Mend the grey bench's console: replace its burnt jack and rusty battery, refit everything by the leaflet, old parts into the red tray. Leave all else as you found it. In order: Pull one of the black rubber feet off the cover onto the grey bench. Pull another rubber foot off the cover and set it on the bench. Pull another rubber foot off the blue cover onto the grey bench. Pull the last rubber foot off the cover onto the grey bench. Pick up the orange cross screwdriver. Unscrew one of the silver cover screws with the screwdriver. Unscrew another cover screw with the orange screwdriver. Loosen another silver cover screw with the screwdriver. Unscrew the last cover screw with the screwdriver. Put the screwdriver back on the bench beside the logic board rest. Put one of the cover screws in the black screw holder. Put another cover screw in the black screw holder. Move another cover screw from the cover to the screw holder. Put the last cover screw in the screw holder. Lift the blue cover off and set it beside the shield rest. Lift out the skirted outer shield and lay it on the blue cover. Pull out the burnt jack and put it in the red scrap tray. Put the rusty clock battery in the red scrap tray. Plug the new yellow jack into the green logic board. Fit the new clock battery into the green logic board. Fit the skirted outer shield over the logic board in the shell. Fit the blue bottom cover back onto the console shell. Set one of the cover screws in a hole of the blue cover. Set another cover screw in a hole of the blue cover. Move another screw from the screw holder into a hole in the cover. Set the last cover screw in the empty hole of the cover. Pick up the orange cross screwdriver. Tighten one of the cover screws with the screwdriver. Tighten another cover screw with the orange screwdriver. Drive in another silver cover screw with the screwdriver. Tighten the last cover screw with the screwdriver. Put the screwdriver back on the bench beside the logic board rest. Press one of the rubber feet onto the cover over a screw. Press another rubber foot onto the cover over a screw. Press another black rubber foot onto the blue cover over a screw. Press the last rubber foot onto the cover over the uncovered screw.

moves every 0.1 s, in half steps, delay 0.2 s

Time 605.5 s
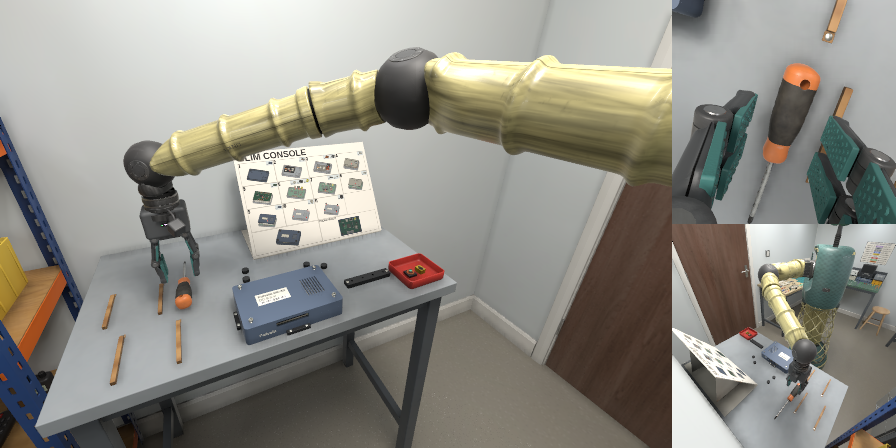C526 R412596394500600500409500458051e527506382

hold
R496516500500504500500
R492532498500506500500
R495548497
R497552501
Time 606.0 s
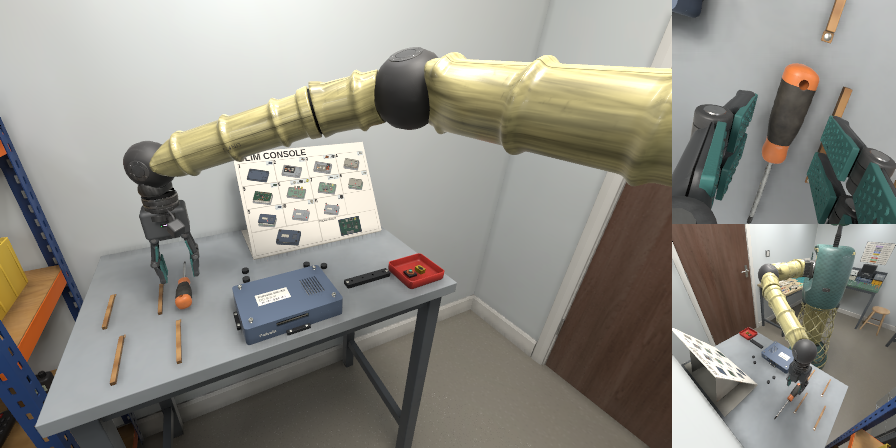C526 R412598394500600500409500460050e525508382

R502546501
R501536498
R498522499
R500512500
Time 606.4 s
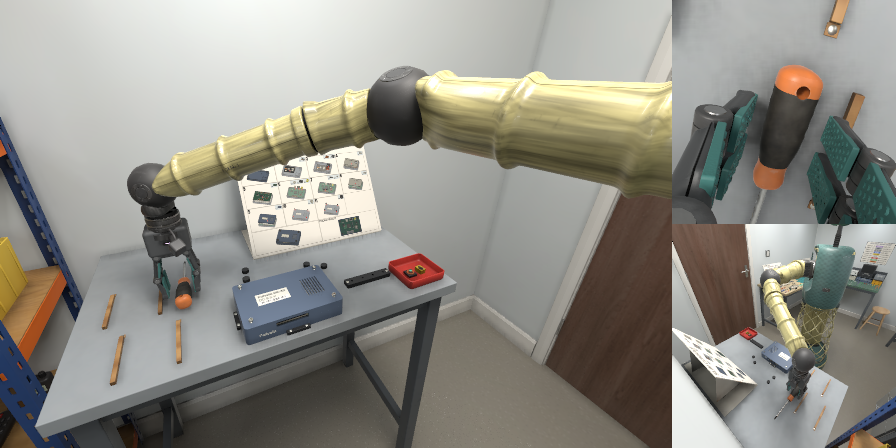C526 R411609394501600500408500460051e524514381

R500504500
hold
R501500498502500501478
hold
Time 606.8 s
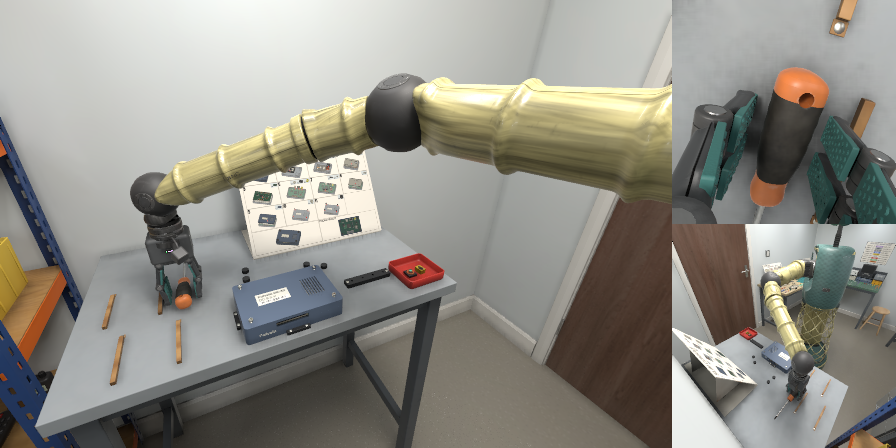C526 R411611394500600500408500460051e524515380

R500498500
hold
hold
R501498498500500500494
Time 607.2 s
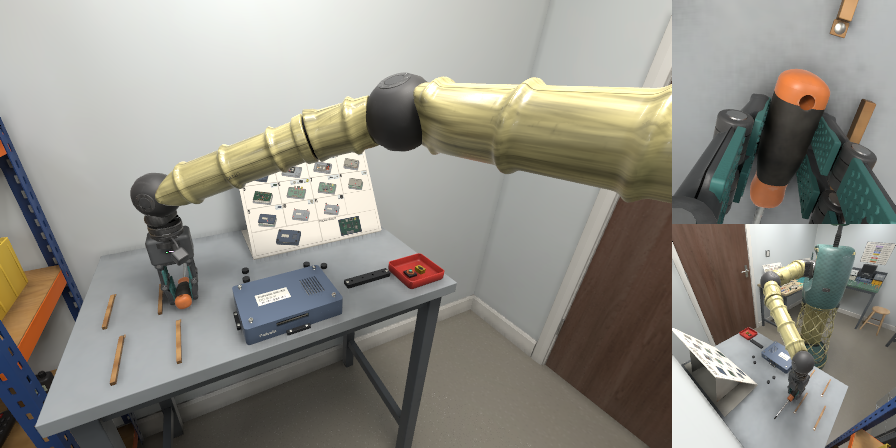C526 R411611394500600501408500460032e524514381

hold
hold
hold
R498478499
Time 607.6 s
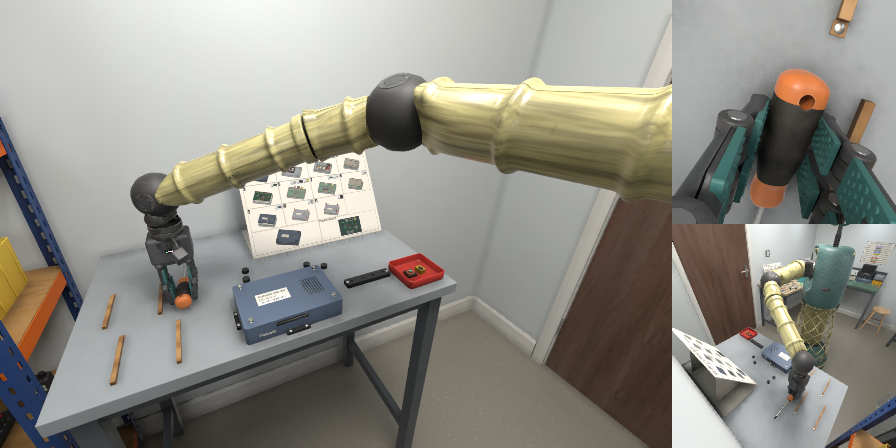C526 R411611394500600500408500460032e524514381

R498454499
R501426498
R503410495498504499500
R507400483488526496500
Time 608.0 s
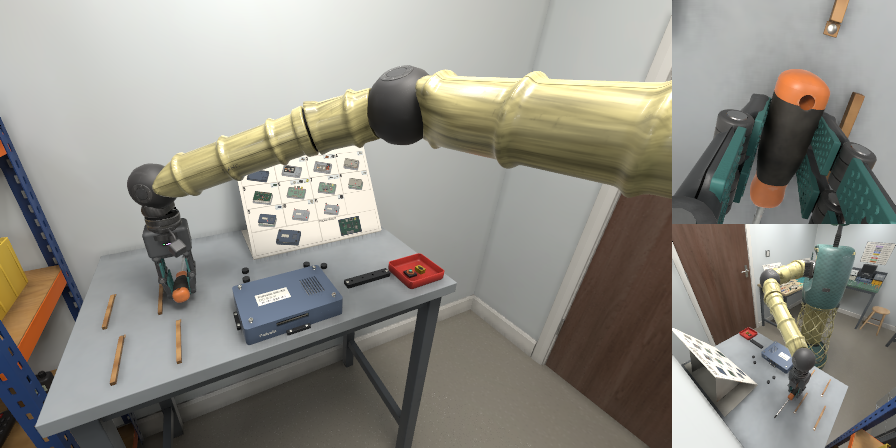C526 R411602394500600501408500460032e525509382

R510400464476548494500
R515410447469562495500
R520424433465570497500
R525438423462572503500
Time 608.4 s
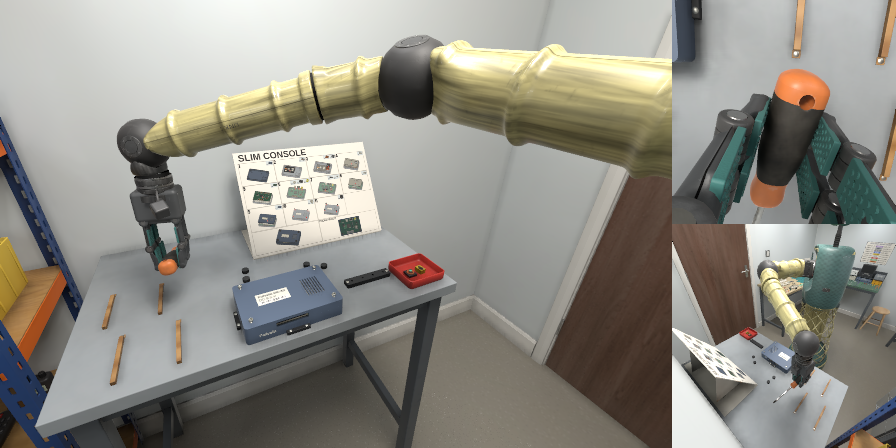C526 R413582387501599486401499490032e530500384

R526450417462572507500e584480542
R525464414462574512500
R525472414464574517500
R523486422468572522500
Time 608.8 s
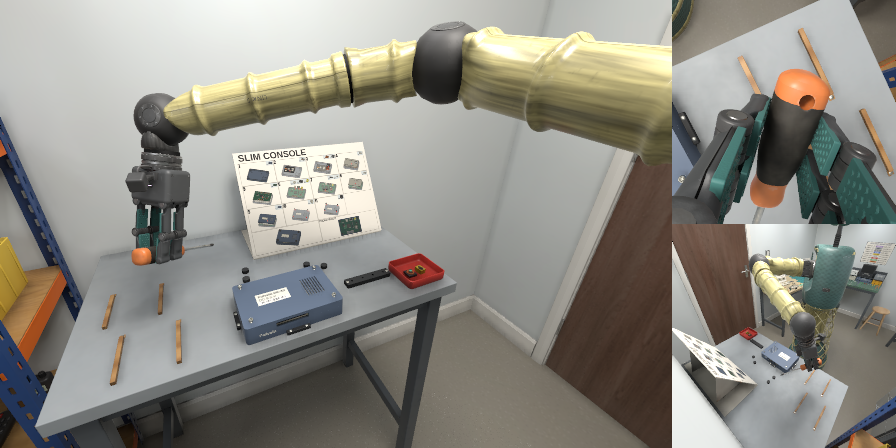C526 R418571370482592465409499542032e546496392

R520496433471572525500
R515508451476564524500
R510514464483554523500
R509532478488538518500
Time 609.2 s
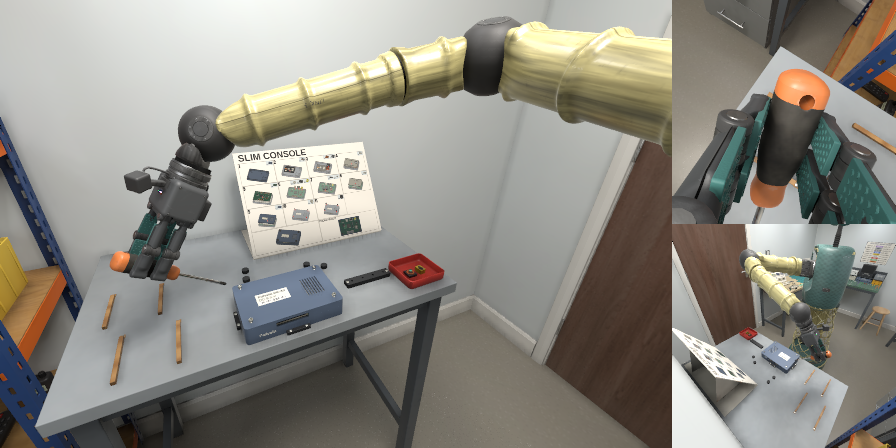C526 R423570356449579465442499582032e565492399

R514558491493518510500e504494500
R519568503e503514504
R519554508e506520506
R515530506e503516504
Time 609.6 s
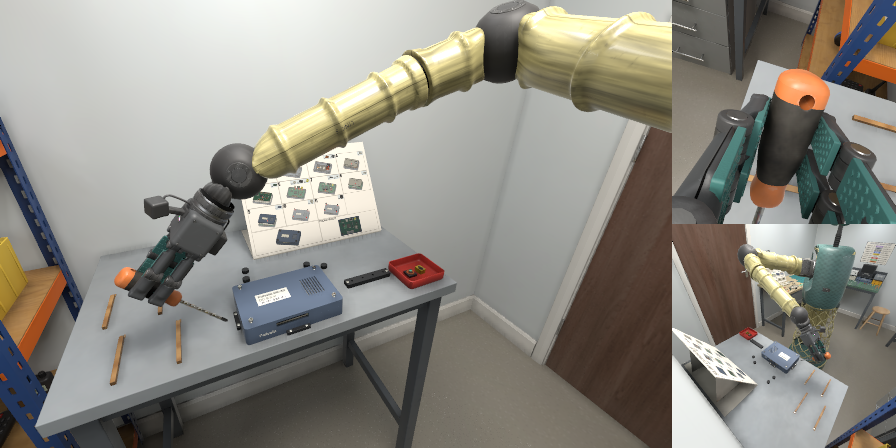C526 R425580354437572471458500591032e568490399

R506510501e502504501
Re498498499
hold
hold
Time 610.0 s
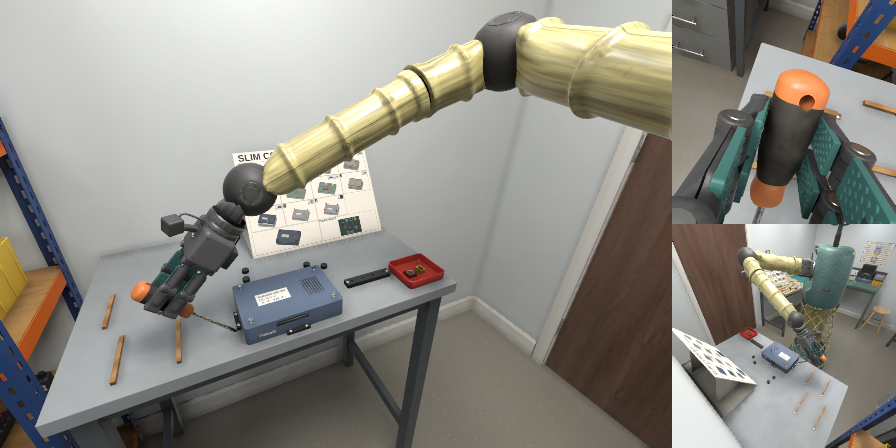C526 R427584355437572471458500591032e568492399

R515486506506500489500
R527474512511500479500
R533466515513500471500
R536468517516500466500
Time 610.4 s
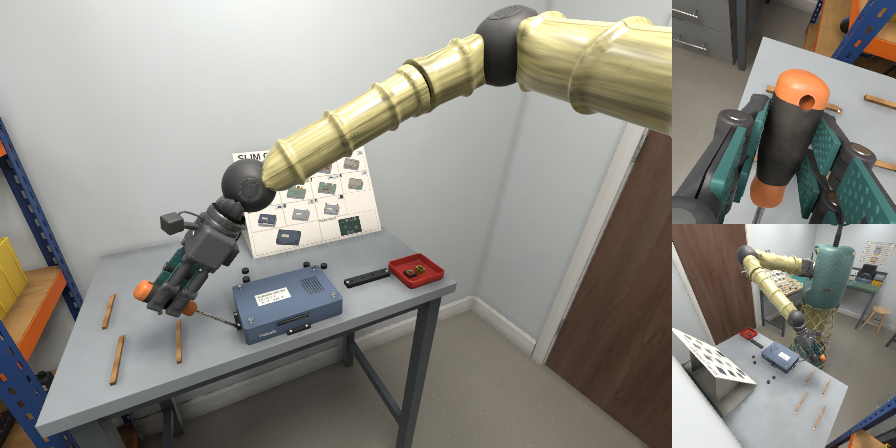C526 R430581356442577473458500591032e568487398

R537468520517500464500
R540472519517500464500
R539474516516500466500
R541476517517500464500
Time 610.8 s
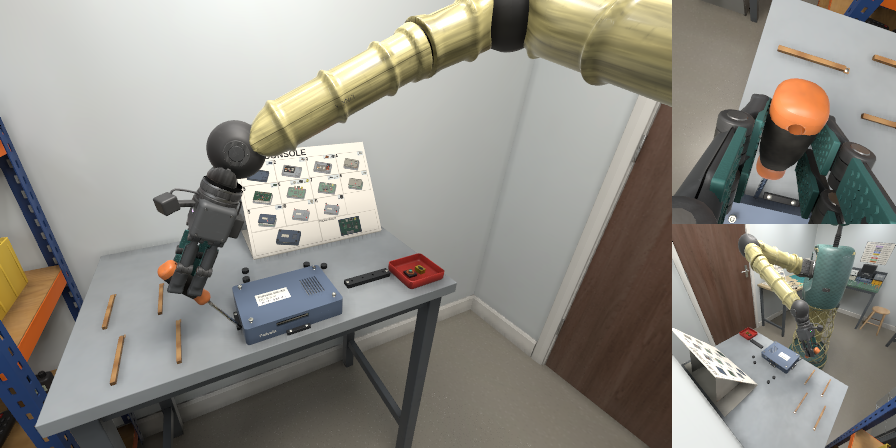C526 R438575360462591482458500591031e566474394

R542480520517500464500
R540484519516500466500
R540488519516500466500
R537492515514500469500
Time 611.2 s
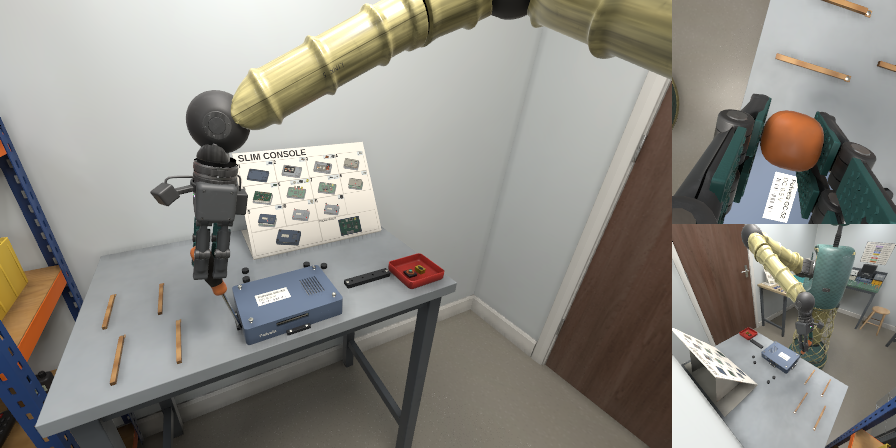C526 R447571364486599493458500591031e562465389

R522494509510500481500
hold
hold
R502500501501500498490
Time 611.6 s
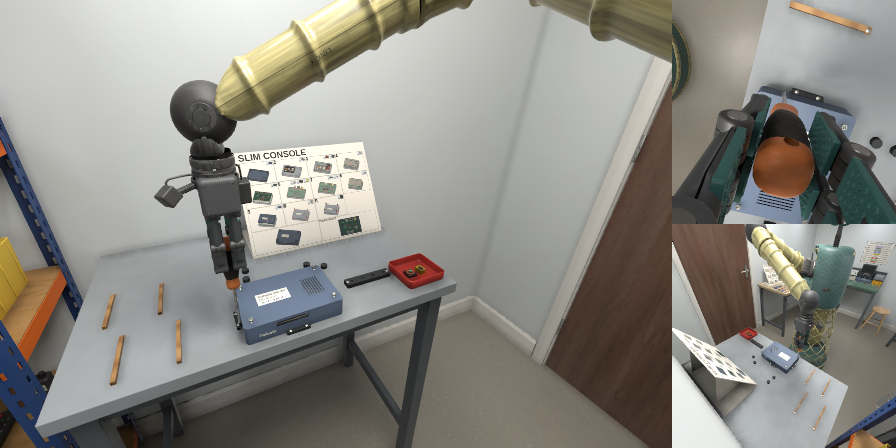C526 R452570366499600500458500591031e558460386

hold
hold
hold
R495494497
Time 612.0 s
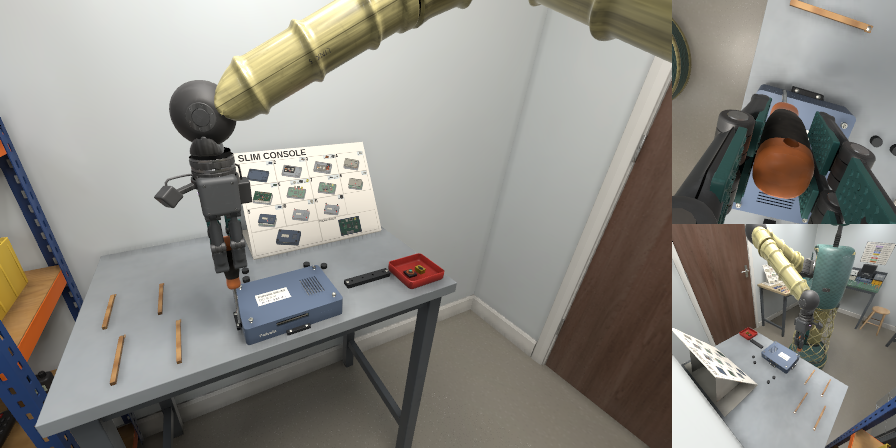C526 R452570366500600500458500591031e558460386

R489484494
R491460495
R497442496500494500500
R501446498500464500500
R503466499500430500500
